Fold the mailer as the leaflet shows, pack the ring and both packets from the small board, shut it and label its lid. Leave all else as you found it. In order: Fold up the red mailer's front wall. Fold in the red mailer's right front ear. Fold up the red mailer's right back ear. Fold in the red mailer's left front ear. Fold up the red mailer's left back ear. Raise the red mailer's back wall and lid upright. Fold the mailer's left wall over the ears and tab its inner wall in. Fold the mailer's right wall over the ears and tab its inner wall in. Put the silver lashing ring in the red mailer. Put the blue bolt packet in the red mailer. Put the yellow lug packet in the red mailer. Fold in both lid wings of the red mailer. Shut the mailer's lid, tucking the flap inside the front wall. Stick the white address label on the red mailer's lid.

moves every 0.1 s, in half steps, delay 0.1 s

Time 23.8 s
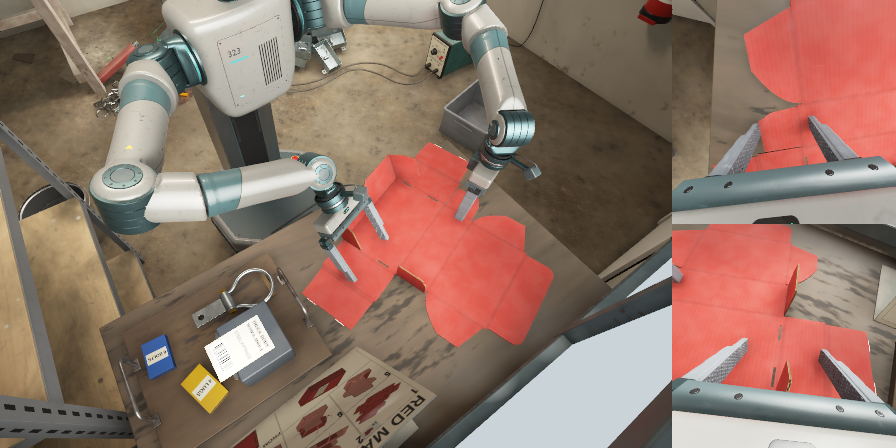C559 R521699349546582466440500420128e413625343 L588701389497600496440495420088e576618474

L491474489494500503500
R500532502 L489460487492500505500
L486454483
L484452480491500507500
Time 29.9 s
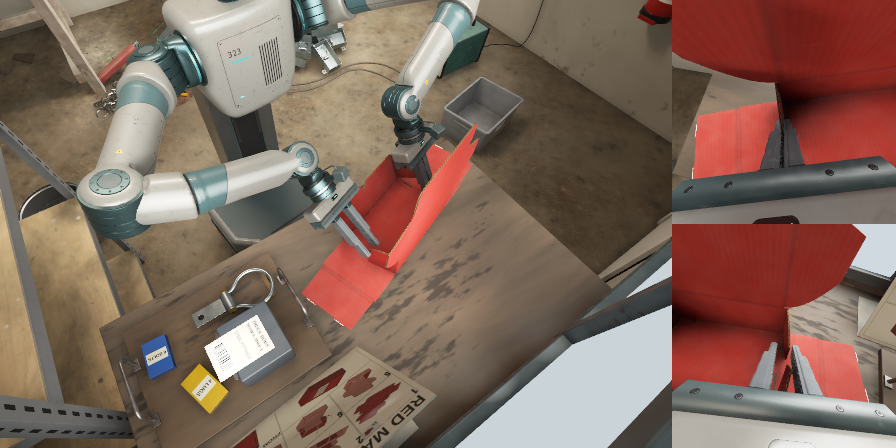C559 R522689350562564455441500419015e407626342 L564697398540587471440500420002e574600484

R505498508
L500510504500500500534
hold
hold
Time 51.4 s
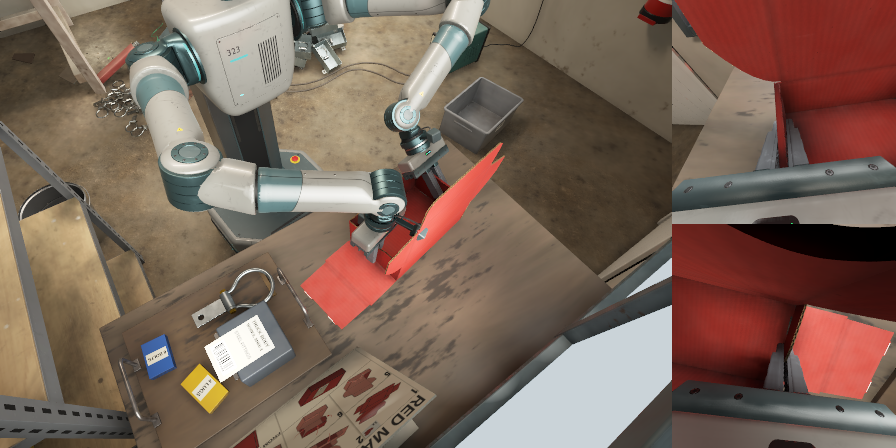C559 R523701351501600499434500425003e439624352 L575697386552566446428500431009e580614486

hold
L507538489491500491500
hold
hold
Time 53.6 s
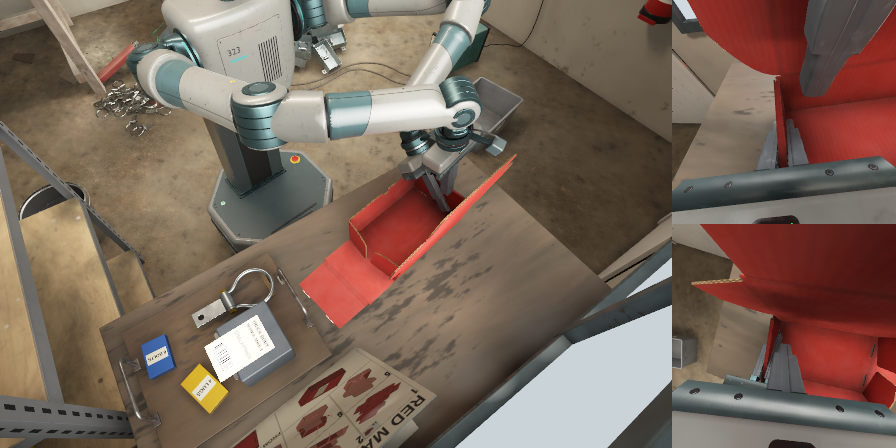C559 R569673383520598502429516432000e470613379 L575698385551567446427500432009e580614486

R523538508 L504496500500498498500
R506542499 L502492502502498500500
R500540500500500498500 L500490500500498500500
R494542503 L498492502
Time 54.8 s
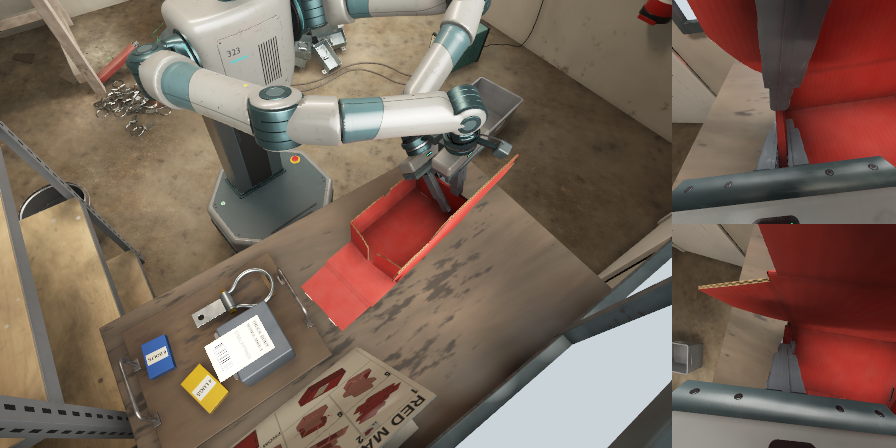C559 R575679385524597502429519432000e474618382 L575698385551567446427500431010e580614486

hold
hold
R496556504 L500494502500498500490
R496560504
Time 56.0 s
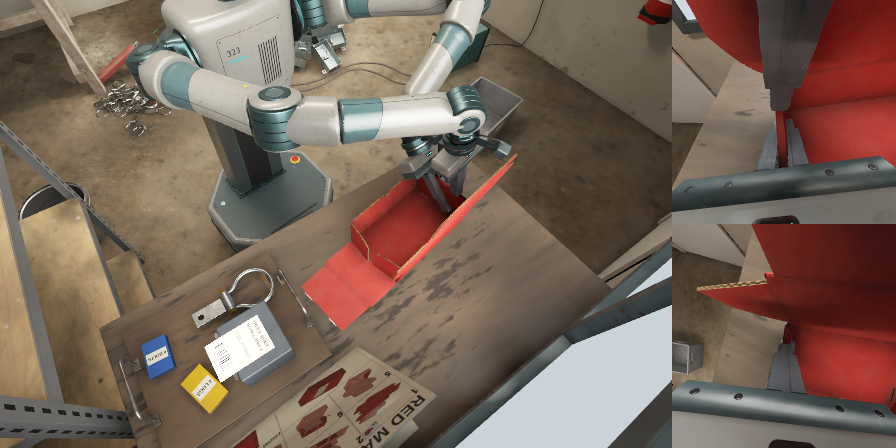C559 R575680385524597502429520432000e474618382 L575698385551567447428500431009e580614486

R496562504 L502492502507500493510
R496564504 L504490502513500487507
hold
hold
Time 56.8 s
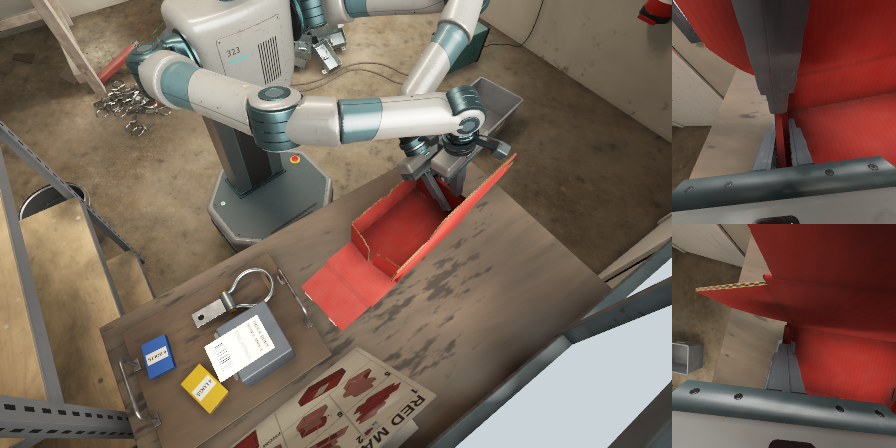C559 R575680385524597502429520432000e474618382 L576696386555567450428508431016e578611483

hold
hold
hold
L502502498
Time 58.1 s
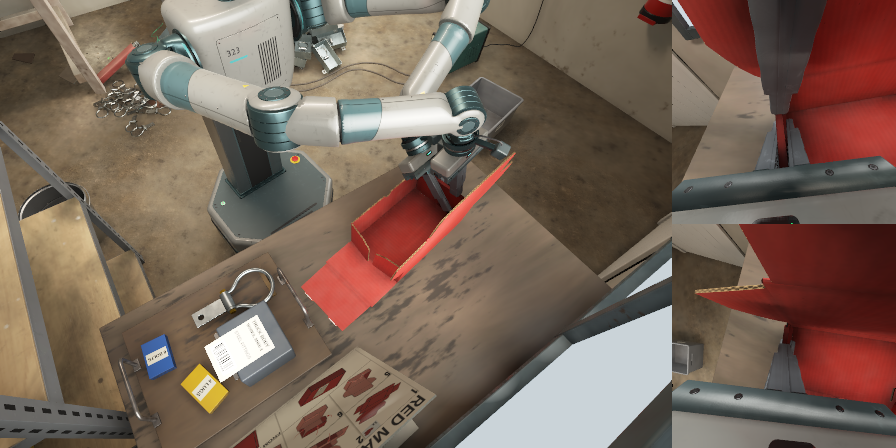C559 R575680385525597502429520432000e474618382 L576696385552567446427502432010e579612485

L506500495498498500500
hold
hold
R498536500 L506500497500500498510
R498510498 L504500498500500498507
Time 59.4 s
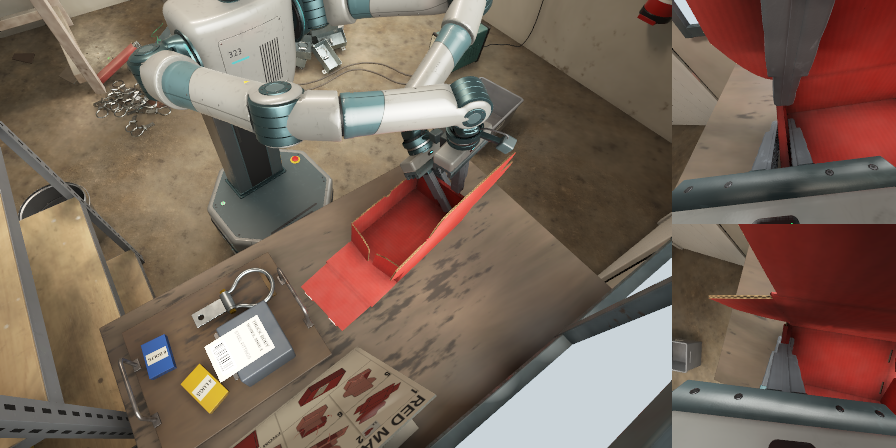C559 R574675385522598502429517432000e474615383 L576696385552566446427500431016e580613486

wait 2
R496500500
hold
R494500503 L494498501
R492498503
hold
L496498502
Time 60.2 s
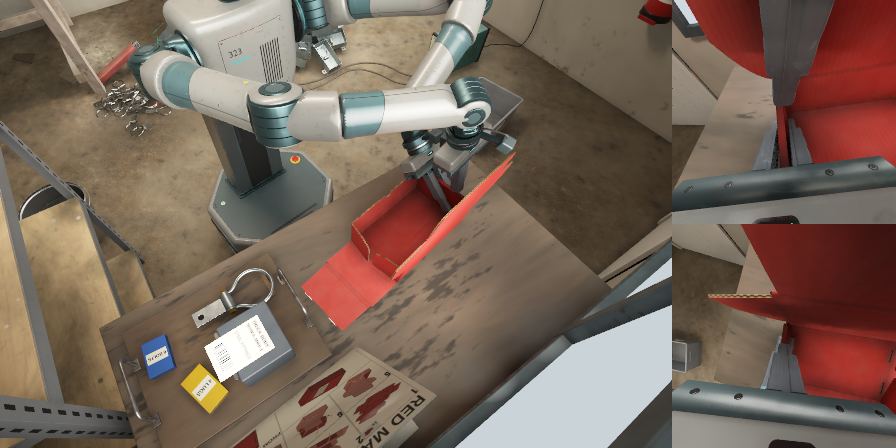C559 R574675385522598502429517432000e473615383 L576697385552566446427500431016e580613486

L496498502
hold
hold
R456496485500502500500 L510494485496500496500
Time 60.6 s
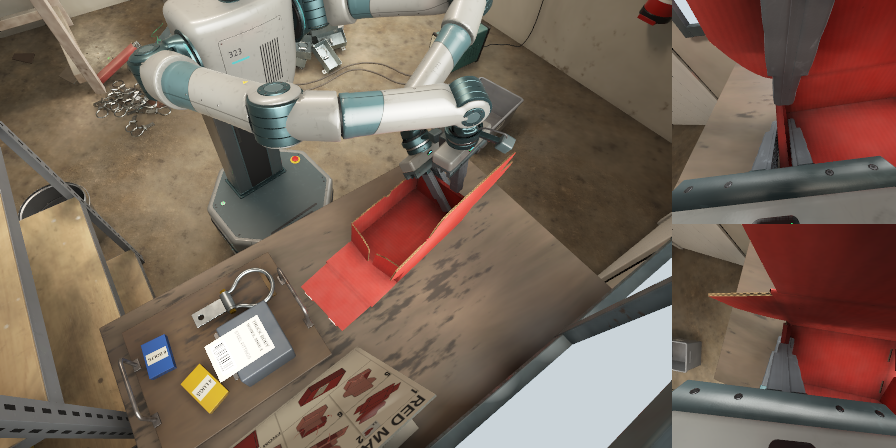C559 R573675385522598502429517432000e473615382 L576696385552566446427500431016e580613486

R414492469500504502500 L523490473491500491497
R378486455501506506500e402468410 L523492473491500491500
R364484451503508508500 L512496483493500493486e499512490
R362486451503508510500 L503502494
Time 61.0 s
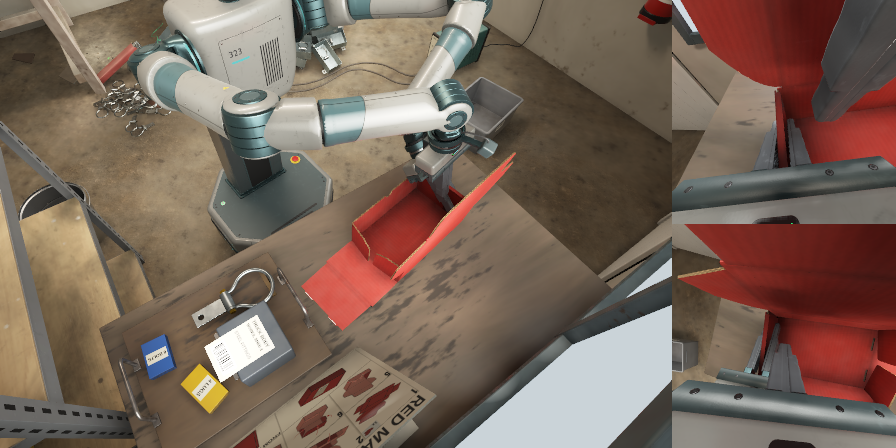C559 R561674380521598501427516434000e464612374 L579696382554562443427500431009e580614486

R364488449503510510500 L502508500
R367494442503510512500 L506510501498504498500
R368498436503510512534 L510510503498510498500
R372502432503510512500e402496446 L517508506498516496500
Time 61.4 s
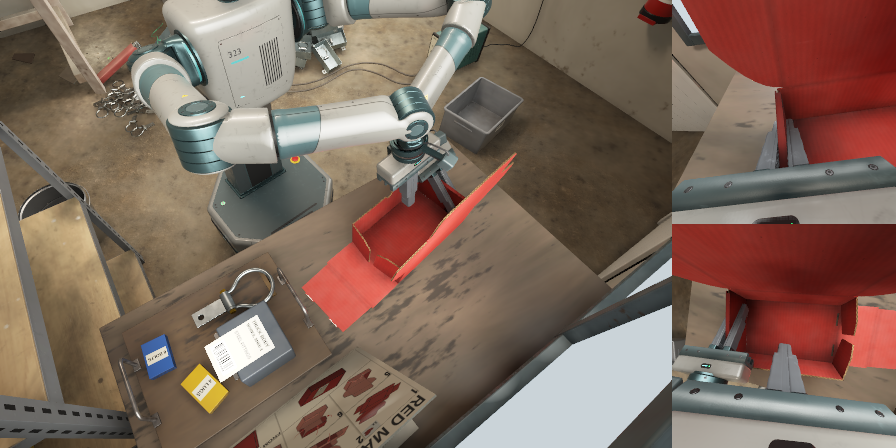C559 R540672372516599501423514438000e447607361 L579696381553563443427500432009e580614486

R376506431503510512540e404498452 L519508508498518496500
R379508429503510512535 L521508508498520498500
R383512428503510510540 L521508508498518498500e521526546
R387522428503510510535 L521508506498520498500
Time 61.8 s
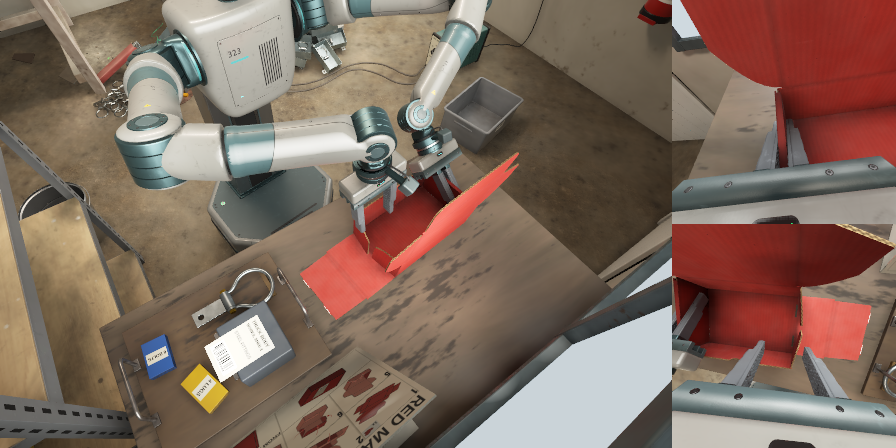C559 R520673360511599502419510442082e430606353 L582696382547563438421500439009e582615491

R392536431503510510540 L519508506498518498500
R409562440 L515514504
R426590452501504506500e447546474 L510520503
R452616469 L506526503
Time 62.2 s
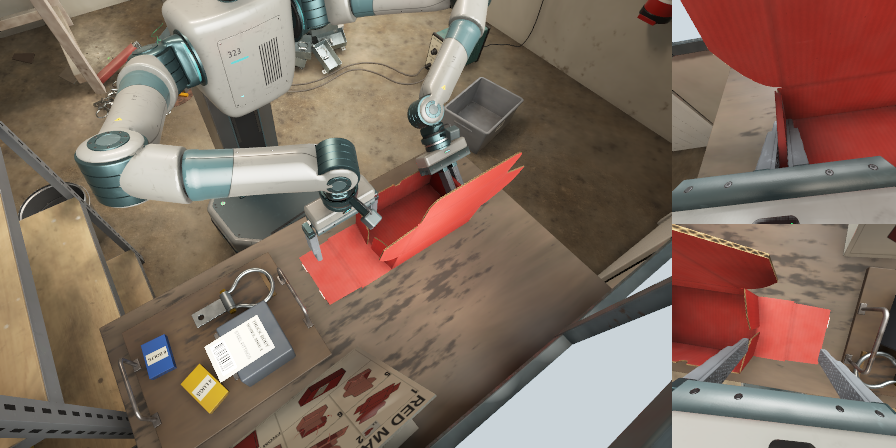C559 R504680350507600504416508447126e415610347 L584696382542563434416500446009e584616497

R474622483 L506532501
R489594493 L506532503498502498500
R498554498
hold
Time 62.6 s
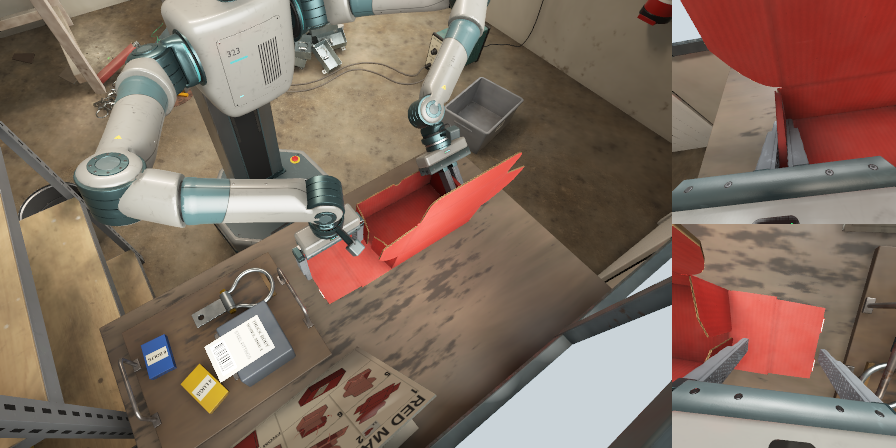C559 R499697346506600504416507447126e411619344 L584696382542563434416500446009e585617498

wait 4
L504532502
R506498499
R508498501
R508498501
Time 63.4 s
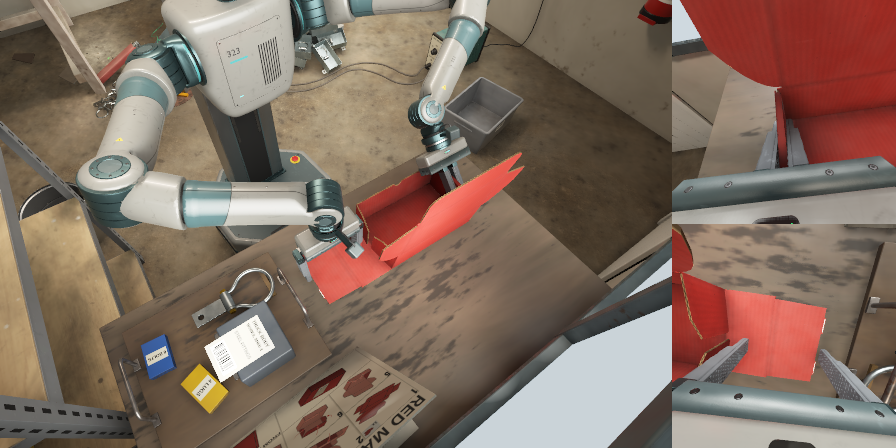C559 R499699346506600503416507447126e411620343 L584696382542563434416500446009e585617498

hold
hold
hold
R505506491
R508514485500498500500
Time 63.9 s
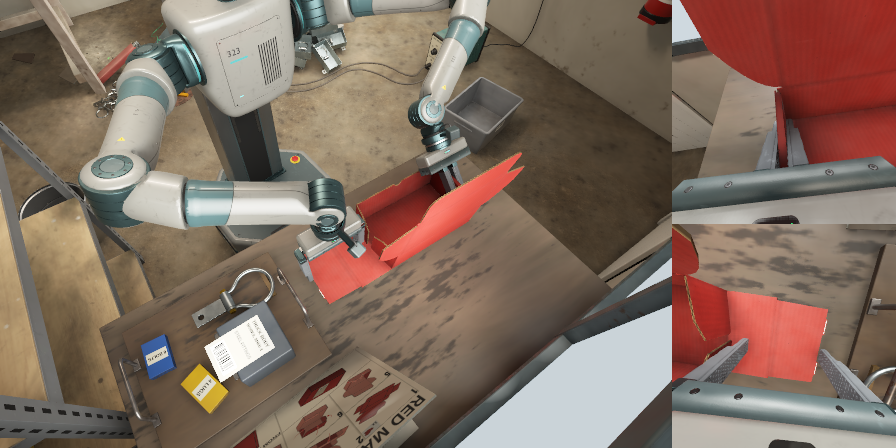C559 R500699347506600503416507447126e412620344 L584696382542563434416500446009e585617498

R517514490
R523508504
R521496508
R517484508504500496500
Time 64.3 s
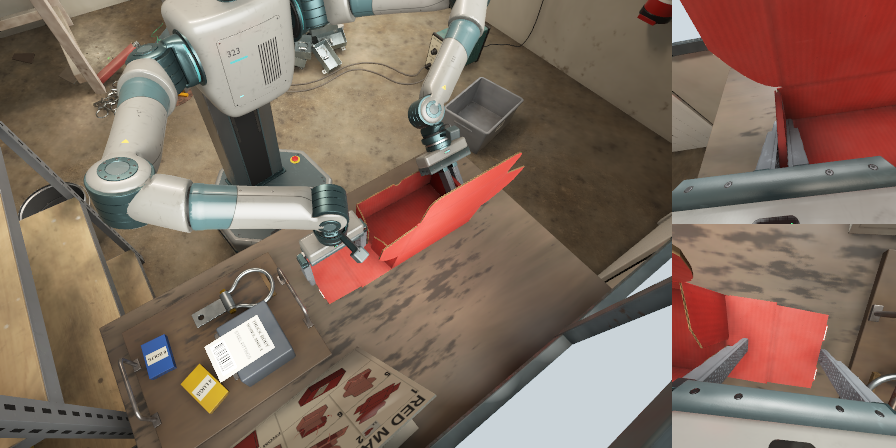C559 R501700345505600503416506446127e414622344 L584696382542563434416500446009e585617498

R517466510507500489500 L504532502
R517450512510498483500
R522440516512498479500e472484497
R524436517514498478500e472486497
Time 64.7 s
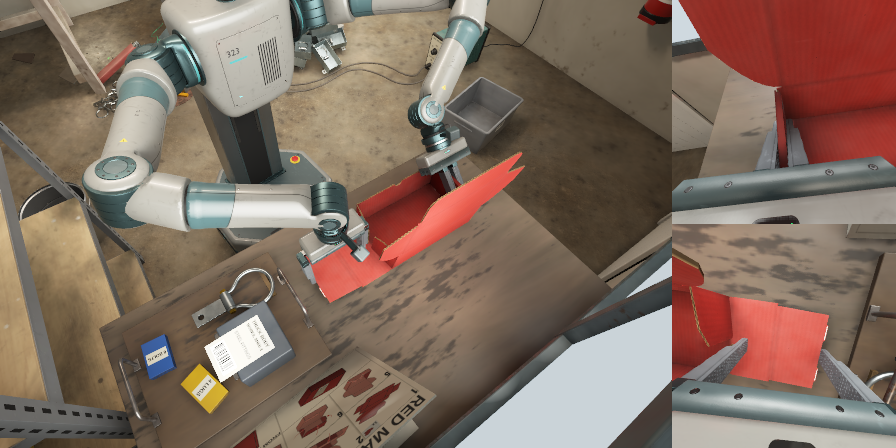C559 R502697345508600505416509447128e413621344 L584696383542563435416501446010e585617498

R530436521515500476500
R535440522515500476500
R541450528
R548460531
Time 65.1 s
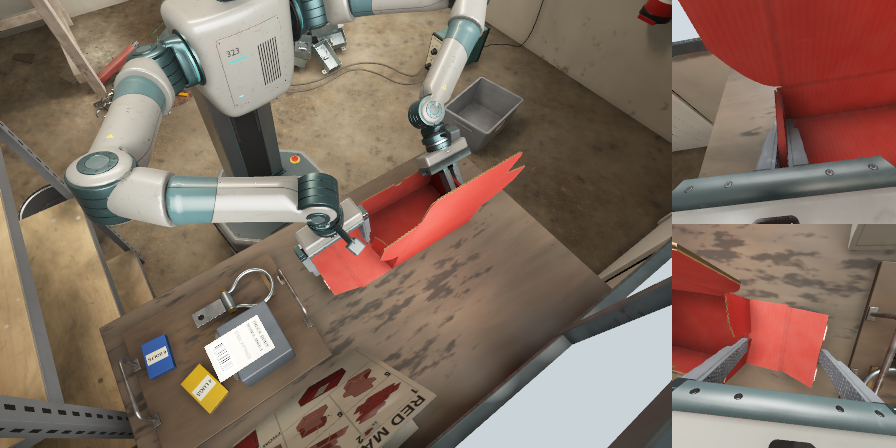C559 R504686347517598511417521448128e408618343 L584696383542563435416500446009e585617498

R554482536503498494500
R561504540502498496500
R567524541
R575538542504498496500
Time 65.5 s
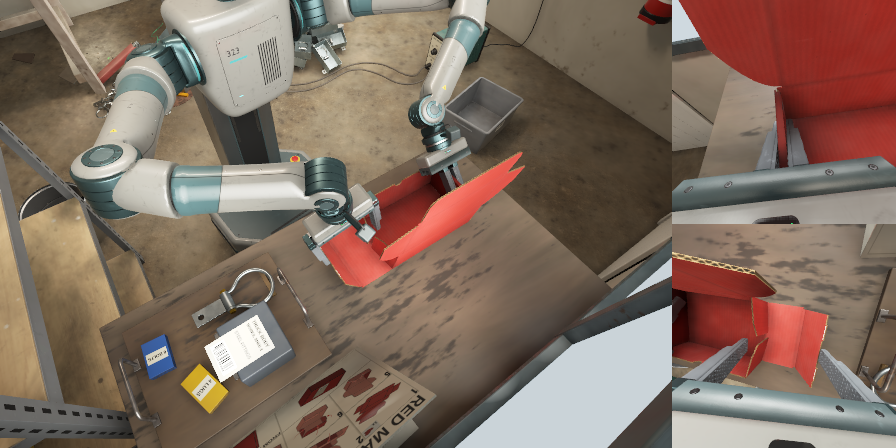C559 R510680351519597512418523448128e413615345 L584696383542563435416500446009e585617497

R581552543
R587566543507498491500e564536511
R589588537505498489500
R577602522501500490500
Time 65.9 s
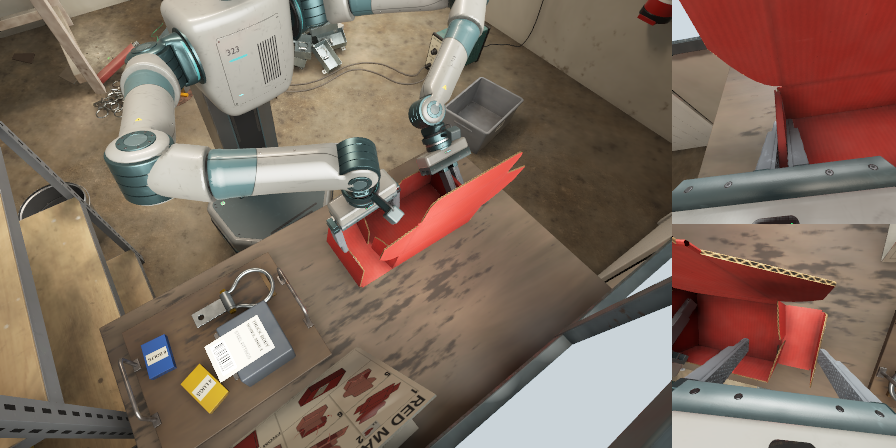C559 R521679358516598510417518448122e427614349 L584696383542563435416500446009e584617497

R527576485497500490500
R471524455491500493500
R434518429486502498500
R429534423484502500500
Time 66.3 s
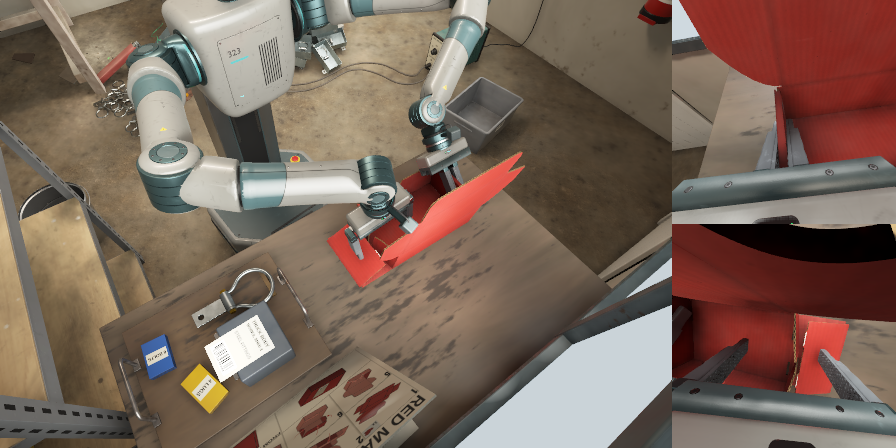C559 R528692357518598508417519447125e431619349 L584696383542563435416500446009e585616497

R462546446484502504500
R499546476487500506500
R526528501
R534508514496500500500
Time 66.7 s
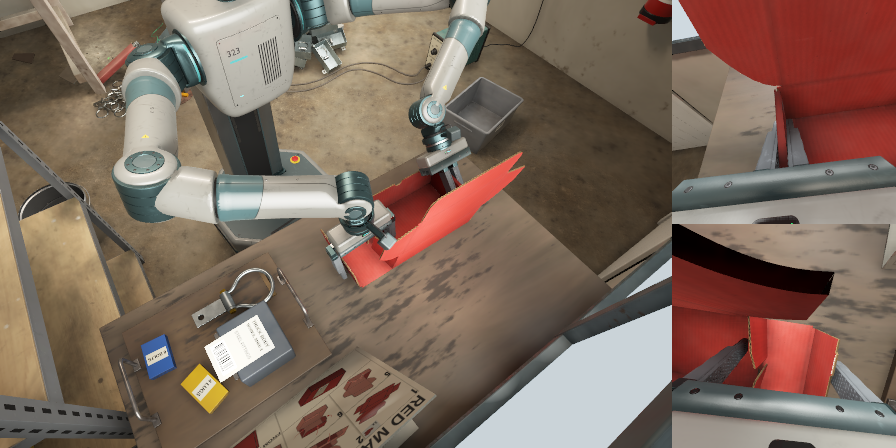C559 R520698348517599500417514447126e424621347 L584696383542564435416500446009e585616498

R526480513499502490500e502488504
R515462508500502480500
R515444508499502470500
R515438508500504464500
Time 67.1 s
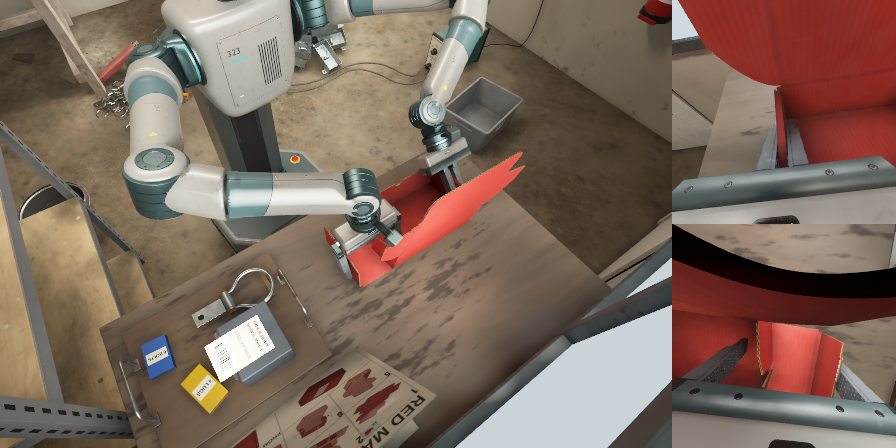C559 R523697348519598497416515447128e426620347 L584697383542564435416500446009e585616497

R521436510500506460500
R525438511501506458500
R532440513501508456500
R536444514501508456500
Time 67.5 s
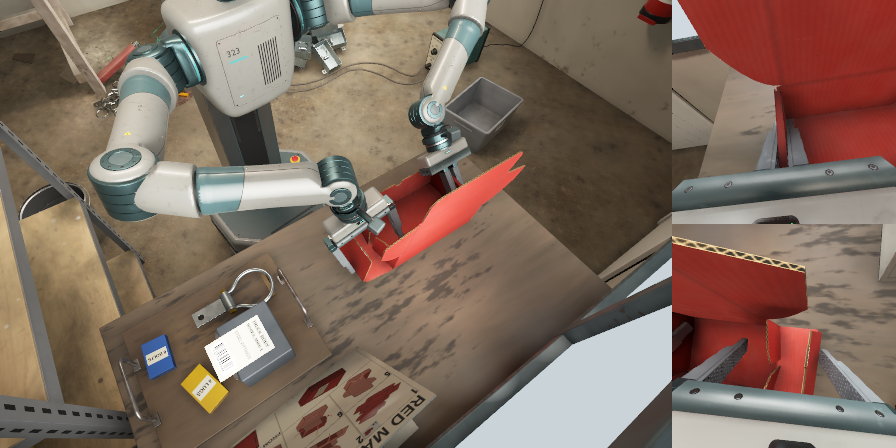C559 R524687349537593495419530449128e415618345 L584697383542564436416500446009e584616497

R544444517503510451500
R550448519502512449494
R556456516504514447500
R558466516504514445474
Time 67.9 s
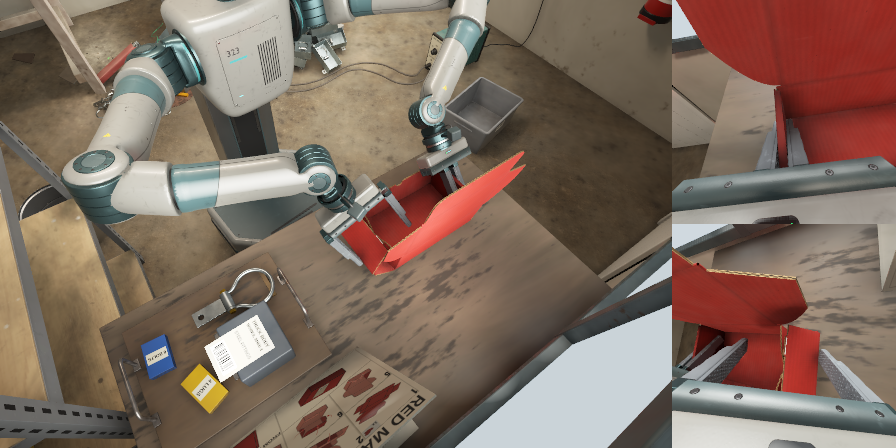C559 R528677350556582491425546453125e407618343 L585697383543564436417501444009e584616497

R553484510504516445500
R543500505504516447500
R530514499504512459500
hold
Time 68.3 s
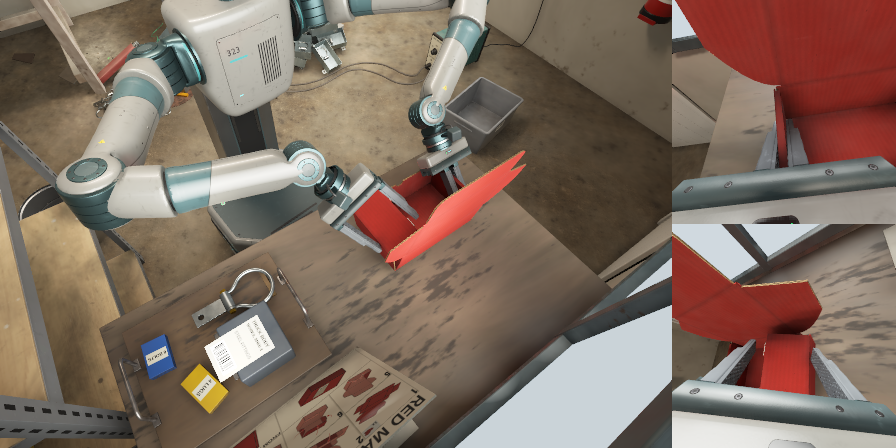C559 R535672352574566485435564460099e403623342 L585697383543564436417501445009e584616497

hold
hold
hold
hold
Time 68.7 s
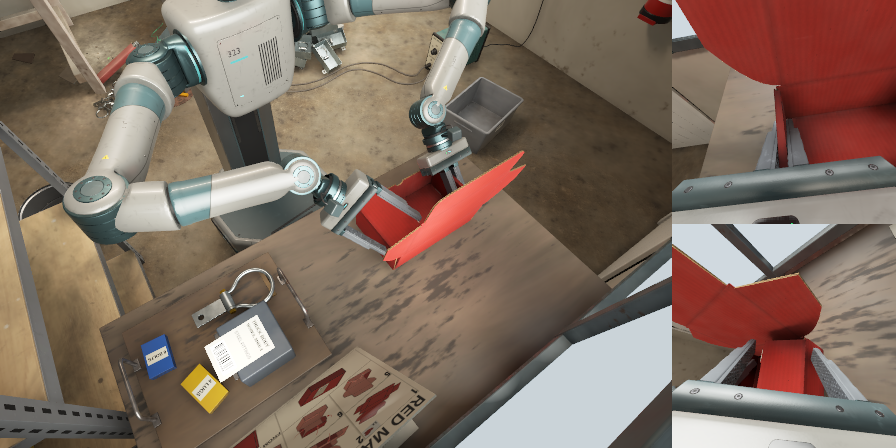C559 R537673352580557483441572462100e401630341 L585697383542564436416500445009e584616497

hold
hold
R502500500500500500479
hold
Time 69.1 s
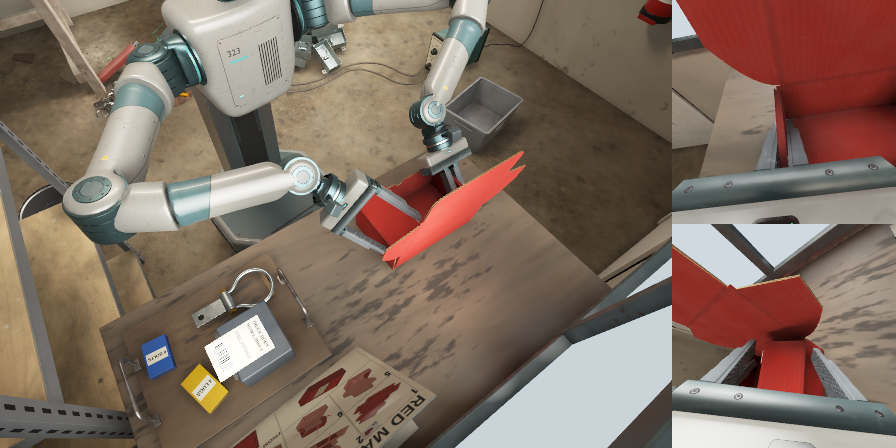C559 R537673352581557483442572462100e401630341 L585697383542564436416500446009e584616497

hold
hold
R502508500494500505484e512490503
R503524492483502514500e529484505
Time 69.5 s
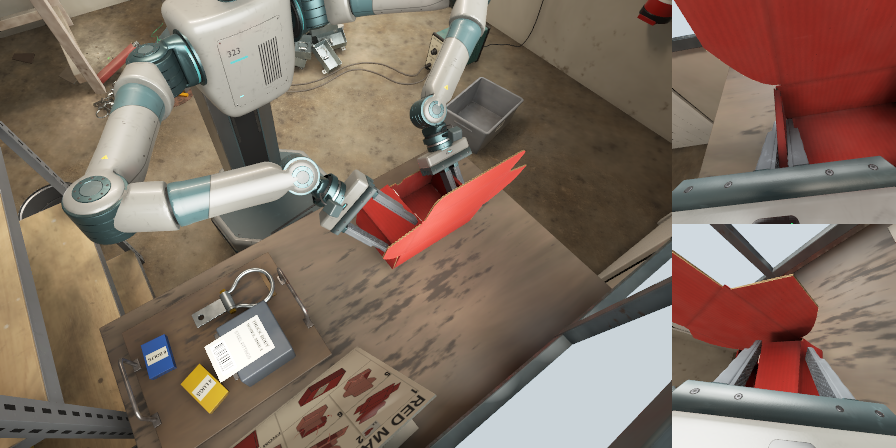C559 R536673351580558483441571462068e401630341 L585697383541565436416499446009e584616498

R503536490474504523480e547474509
R500544484467508528500e560474512
R503544490463508528490
R501546490461508530500
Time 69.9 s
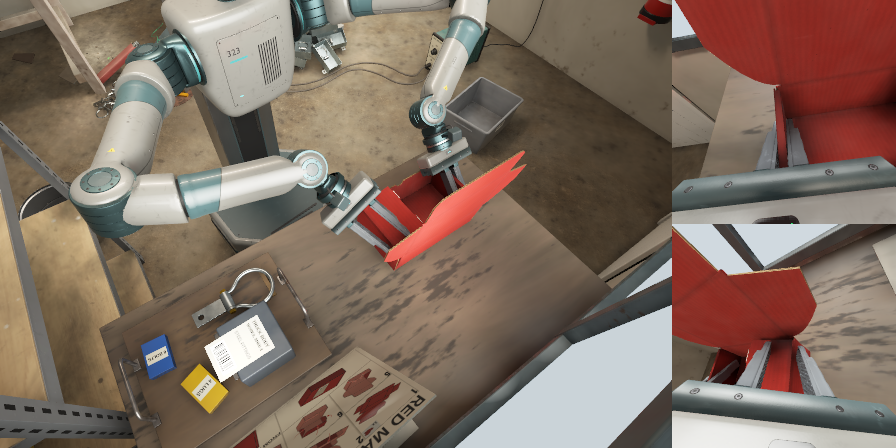C559 R535678349572564472431557455038e406626342 L585697383543565437417501444009e584616497

R504552496461508530496
R504554498461506530500
R504560500461506530500
R504558502459504531500
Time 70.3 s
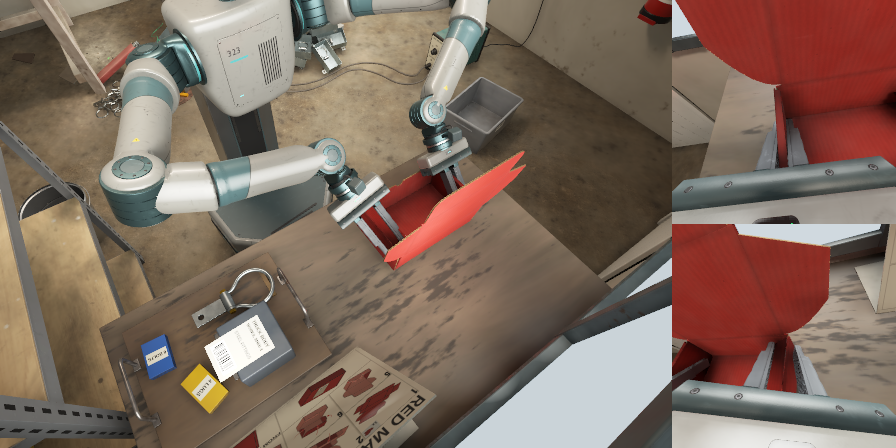C559 R536685348560566455422535448033e418622345 L585697383542565437416501445009e584616497

R504554502459504531500
R504544504459504531500
R500534500467502528497
R494526497480502518500
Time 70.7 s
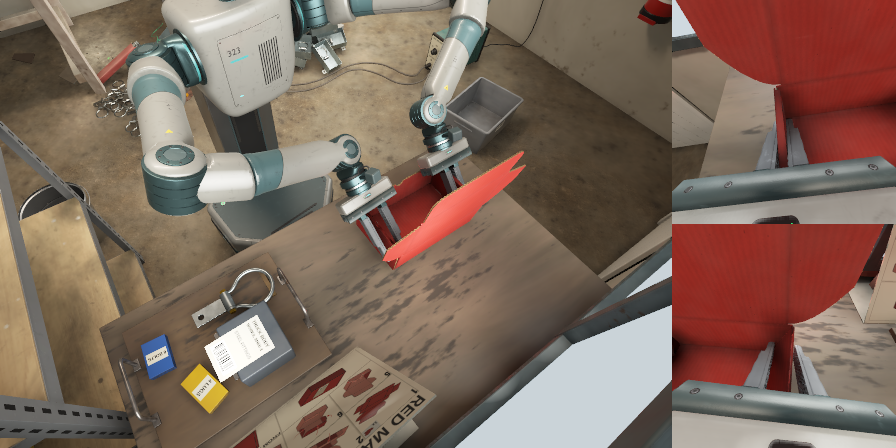C559 R536692348548563438417509445035e433621350 L585697383542565436416500445009e584616497

R489518493491500509490
R487510489498500504490
R489508491500500502490
R491506493500500502490
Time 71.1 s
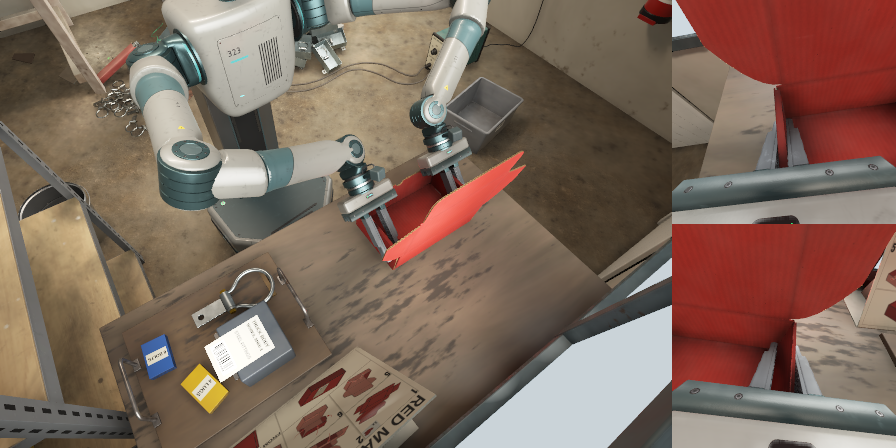C559 R535694348544561434417500445022e438621352 L585697383542565436416500445009e584616497

R493504495500500500490
R496504496500500500490
R498504498500500500492
R500502498500500500493
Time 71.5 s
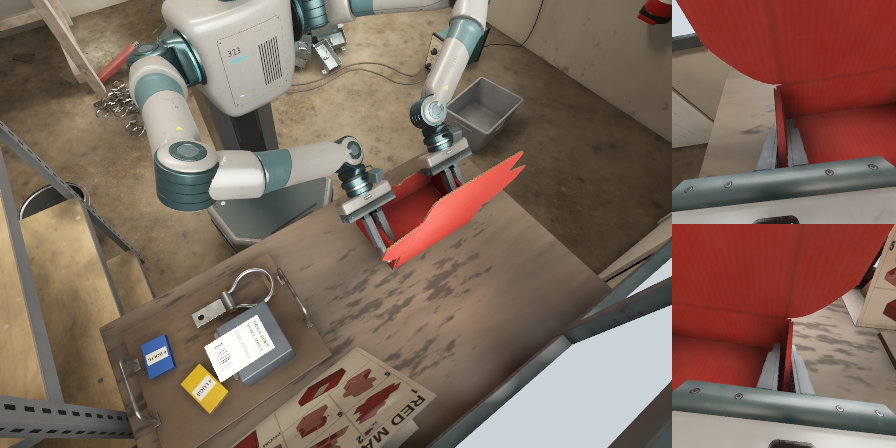C559 R534694347544561434417500445013e437621352 L585697383541565436416500446009e584616497

R500502500500500500494
R502502500500500500495
R502502500500500500495
R502502500500500500495
